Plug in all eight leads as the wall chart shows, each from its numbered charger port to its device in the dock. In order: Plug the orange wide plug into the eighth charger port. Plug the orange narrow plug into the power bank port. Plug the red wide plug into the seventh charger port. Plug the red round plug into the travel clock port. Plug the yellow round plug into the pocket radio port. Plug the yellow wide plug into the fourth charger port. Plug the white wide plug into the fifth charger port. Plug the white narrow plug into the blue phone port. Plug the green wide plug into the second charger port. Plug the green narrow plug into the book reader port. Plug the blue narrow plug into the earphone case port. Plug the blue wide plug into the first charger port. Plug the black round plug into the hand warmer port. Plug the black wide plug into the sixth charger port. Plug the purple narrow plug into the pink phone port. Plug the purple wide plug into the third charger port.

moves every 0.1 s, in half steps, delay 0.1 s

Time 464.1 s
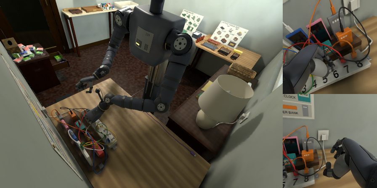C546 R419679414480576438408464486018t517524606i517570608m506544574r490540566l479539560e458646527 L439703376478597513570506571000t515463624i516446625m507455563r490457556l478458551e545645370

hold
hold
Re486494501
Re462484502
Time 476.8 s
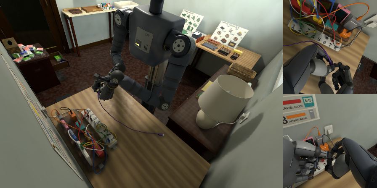C546 R450667403488572432401487505003t518534606i518558608m506545563r490543556l478542551e464654512 L451663402449558563508430571000t515463624i516443625m507456569r490460561l479460555e551651379

Rt501504498i501495497
Rt500501499i500498499 Lm500500497r500499497l500499498
Rt500499500i500501500
Rt500498500i500502500 Lm500500497
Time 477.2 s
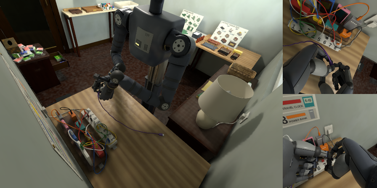C546 R450667403488572432401487505003t518534606i518558608m506545563r490543556l478542551e464654512 L451663402449558563508430571000t515462624i516443625m507456565r490460558l479460552e551651379

Rt500496501i500503500 Lm500499498r499499499l500499499
Rt500495500i500504499
Rt499494501i499508500m500499505r500500503l500499504
Rt499496500m500498507r500499504l500499503 L500500500r500498499
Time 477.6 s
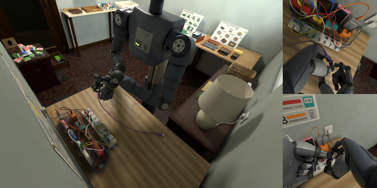C546 R450667403488572432401487505010t518529607i518562608m506545563r490543556l478542551e464654512 L451663402449558563508430571000t515462624i516443626m507455563r490459557l478459551e551651379

Ri499504500m500498508r500498507l501498506
Rt500500499m500500506l501499503
Rr500501503l500500503
Rm500500502r500500502l500500502
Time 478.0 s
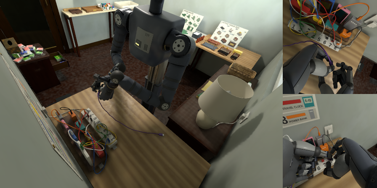C546 R450667404488572432401487505015t517526607i517568608m506543572r490541563l478539557e464654512 L451663402449558563508430571000t515462624i516443626m507455563r490457556l478459551e551651379

R500502502r500500502 L502498498
R501506512m500500501e491494513 L505492484
R498512524r500499501l501500501 L508486469
R486514525502498498500r500499501 L500488464492506503500
R473514520506496498500 L488492467482514505500
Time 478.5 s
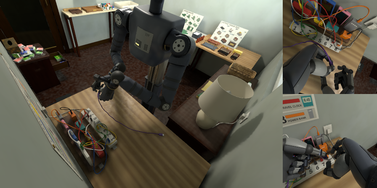C546 R449668406488572432401487505015t517526606i517568608m506543574r490541565l478539559e463653515 L452661398448558563508430571000t515462624i516443626m507455563r490457556l478459551e552650378

R465512510512494497500 L474494466476520506500
R462508502514492497500 L467496460474522506500
R456508497516490497500 L463498456472522508500
R454508495518490495500 L463496454472522508500
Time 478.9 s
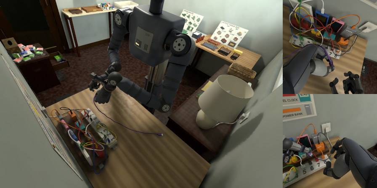C546 R443671409492577437401489500015t517526606i517568608m506543574r490540566l479539559e457650517 L448660391454566560521442579000t514462624i516443626m507455563r490457556l478459551e549646371

R452506495518490495500 L463494456472522508500e480472465
R452506495516490495500 L461494456472522508500
R449508493516490497500e451480485 L461496454472522508500
R449508493516492497500e453480483 L463498454472522508500
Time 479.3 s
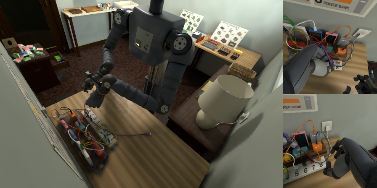C546 R433673408499584446401493491015t517526606i517568608m506543574r490540566l479539559e447647515 L440660381460575552537461584000t514462624i516443626m507455563r490457556l478459551e544641364

R452506495516492497500 L461496452472522508500
R456506495516490495500 L457496449474522508500
R460504495514492497500 L446496437476520508500
R466504496512494497500 L439498428476518508500
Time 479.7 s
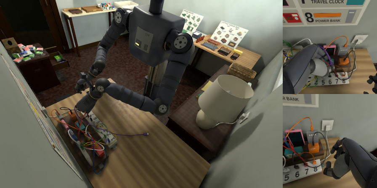C546 R423675407504590456401497484015t517526606i517568608m506543574r490540566l479539559e438643512 L432659370464583543553480583000t514462624i516443626m507455563r490457556l478459551e540635359

R474504498508496497500 L437500422476518508500
R482502497506496500500 L439504426476518508500e461464484
L452516443482514507500e469474492
R498500500 L469530462488508505500
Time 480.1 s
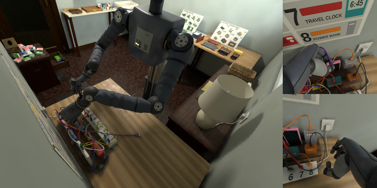C546 R417676406507593463402500480015t517526606i517568608m506543574r490540566l479539559e434641510 L419660353466588534564496576000t514462624i516443626m507455563r490457556l478459551e532628356

L487542483492504503500
L496544496494504502500
L502532502
hold
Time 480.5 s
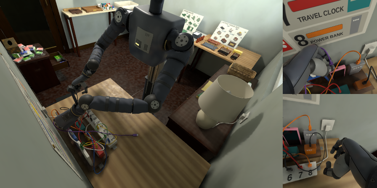C546 R417676406507593463402499480015t517526606i517568608m506543574r490540566l479539559e434641510 L414668348466589529568502573000t514462624i516443626m507455563r490457556l478459551e529628357

L500500500
hold
L500500500
L498506502504498502500
L496510502508496503500
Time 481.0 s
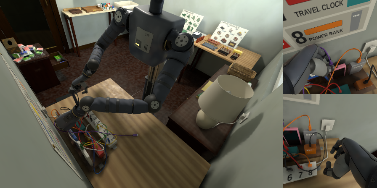C546 R417676406507593463402499480015t517526606i517568608m506543574r490540566l479539559e434641510 L415669348465589529569503573000t514462624i516443626m507455563r490457556l478459551e529628357

L494508506506498504500
L491504513
L489500515
L491500513
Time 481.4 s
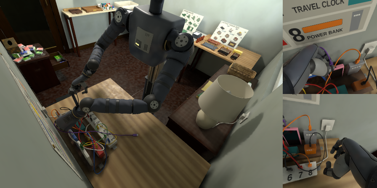C546 R417676406507593463402499480015t517526606i517568608m506543574r490540566l479539559e434641510 L413671349463587532567502574000t514462624i516443626m507455563r490457556l478459551e528629359

L496500506
hold
hold
hold
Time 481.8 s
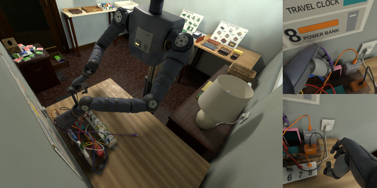C546 R417676406507593463402499480015t517526606i517568608m506543574r490540566l479539559e434641510 L412671351463587532567502574000t514462624i516443626m507455563r490457556l478459551e527630360

hold
L500500506
L501500510498502500500
L501500512496504500500
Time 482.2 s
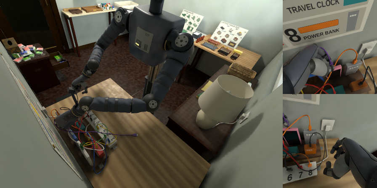C546 R417676406507593463402499480015t517526606i517568608m506543574r490540566l479539559e434641510 L412671351463587532567502574000t514462624i516443626m507455563r490457556l478459551e527630360

L501498512496504500500
hold
L502500502498502500500
L504500496
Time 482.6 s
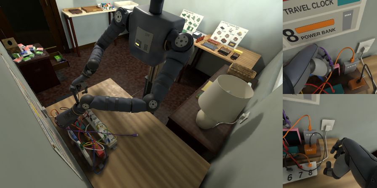C546 R417676406507593463402499480015t517526606i517568608m506543574r490540566l479539559e434641510 L412671354464588531569503572000t514462624i516443626m507455563r490457556l478459551e528630360

L503500492
hold
hold
hold
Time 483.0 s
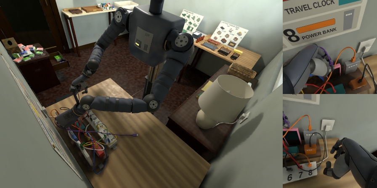C546 R417676406507593463402499480015t517526606i517568608m506543574r490540566l479539559e434641510 L413671353464588530570504572000t514462624i516443626m507455563r490457556l478459551e528630360

L500500496502498502500
L500500494504498502500
L502504496
L502504498
